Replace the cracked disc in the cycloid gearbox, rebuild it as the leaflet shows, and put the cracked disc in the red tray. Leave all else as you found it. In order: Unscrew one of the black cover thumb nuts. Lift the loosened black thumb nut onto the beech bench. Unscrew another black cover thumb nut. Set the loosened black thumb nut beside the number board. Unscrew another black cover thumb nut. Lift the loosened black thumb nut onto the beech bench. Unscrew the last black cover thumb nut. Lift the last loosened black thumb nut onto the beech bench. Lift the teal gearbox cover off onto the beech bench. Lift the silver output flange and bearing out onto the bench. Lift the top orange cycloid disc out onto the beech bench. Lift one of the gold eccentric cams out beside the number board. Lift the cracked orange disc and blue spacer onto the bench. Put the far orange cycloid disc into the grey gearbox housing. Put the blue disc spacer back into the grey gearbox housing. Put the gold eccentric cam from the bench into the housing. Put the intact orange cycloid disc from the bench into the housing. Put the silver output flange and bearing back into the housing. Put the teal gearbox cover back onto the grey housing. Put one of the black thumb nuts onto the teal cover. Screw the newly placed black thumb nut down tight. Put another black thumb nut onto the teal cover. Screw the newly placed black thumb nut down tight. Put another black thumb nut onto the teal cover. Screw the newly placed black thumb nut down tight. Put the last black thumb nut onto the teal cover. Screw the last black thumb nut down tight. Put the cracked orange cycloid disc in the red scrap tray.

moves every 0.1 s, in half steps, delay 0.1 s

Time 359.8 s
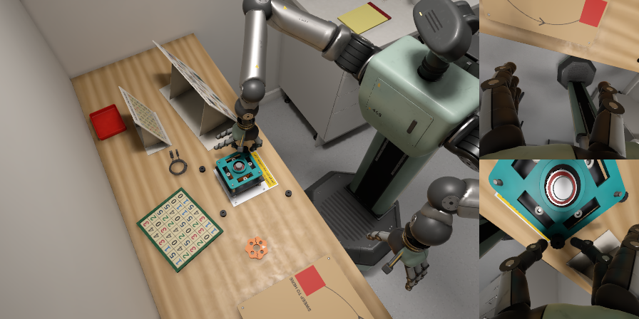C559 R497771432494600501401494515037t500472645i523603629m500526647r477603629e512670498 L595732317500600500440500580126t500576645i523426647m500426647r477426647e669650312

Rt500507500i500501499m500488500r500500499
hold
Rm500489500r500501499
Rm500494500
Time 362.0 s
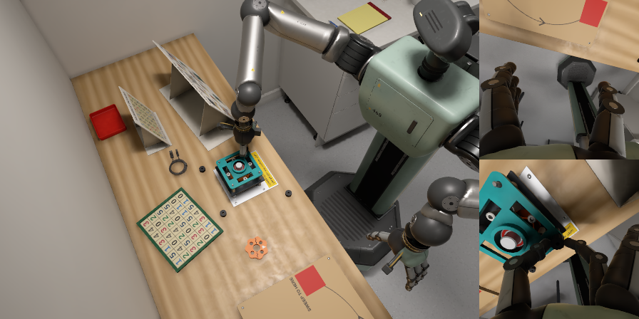C559 R498771432501600506527494596020t500478645i523602629m500515646r477604628e510675496 L595732317500600500440500580126t500576645i523426647m500426647r477426647e669650312

R502496500500620502500t500501501m500497501e497514508
R502498500500620500500m500494501
R502498500498622500500t500502501m500492501e501510512
R502498500498620500500t500504500m500488499
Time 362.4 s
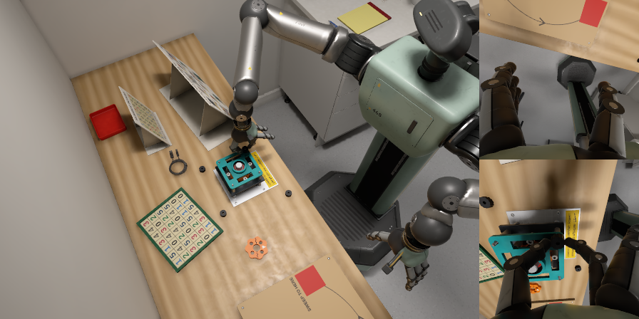C559 R498771432504600503592495539021t500477645i523602629m500516648r477604628e510679498 L595732317500600500440500580126t500576645i523426647m500426647r477426647e669650312

R500500500500620500500t500505499m500486496e501506510
R500502500500620500500t500506498m500486494e503496506
R498500500500620500500
R498500502500618500500
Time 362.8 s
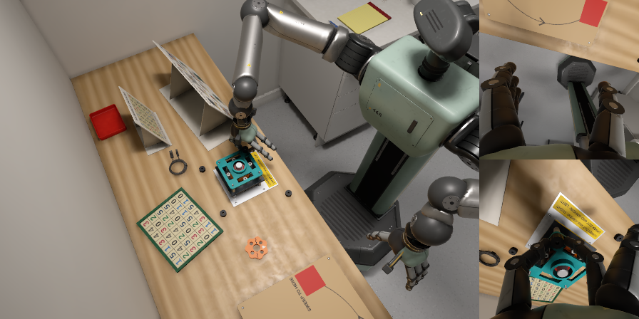C559 R498771431504600498588496453019t500477646i523602629m500514649r477604628e510679501 L595732317500600500440500580126t500576645i523426647m500426647r477426647e669650312

R498500502500620500500e499510506
R498500502500620502500
R500500502500620502500
R500500502498620500500e502492498
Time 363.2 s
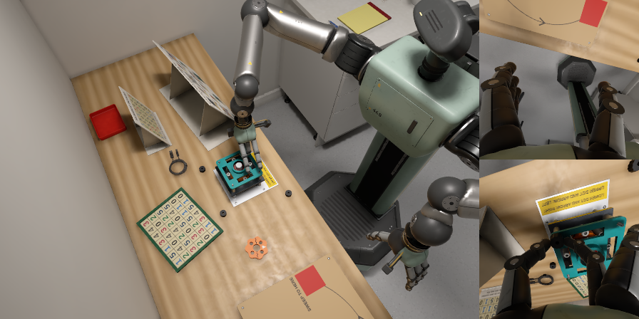C559 R498771431501600496519496402019t500477646i523602629m500514648r477604628e511681503 L595732317500600500440500580126t500576645i523426647m500426647r477426647e669650312

R500500504498620500500t500503498m500498497
R500498504500620500500t500504497m500499497e499492490
R500500504500618500500t500506496m500499497
R500498502500612502500t500507496m500495496
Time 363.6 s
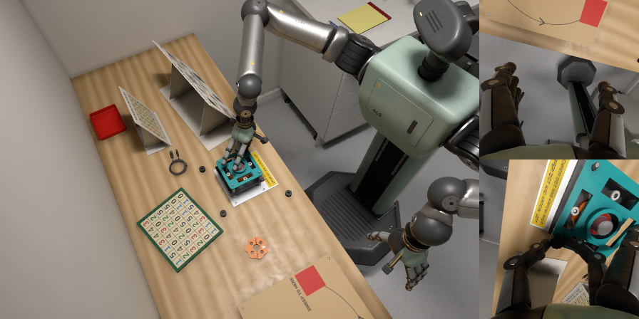C559 R497771431496600497436495423021t500477645i523602629m500516647r477604628e511681503 L595732317500600500440500580126t500576645i523426647m500426647r477426647e669650312

R502498500500572502500t500509497m500493497e497496492
Rt500509498m500490497
R500496498500504500500
hold
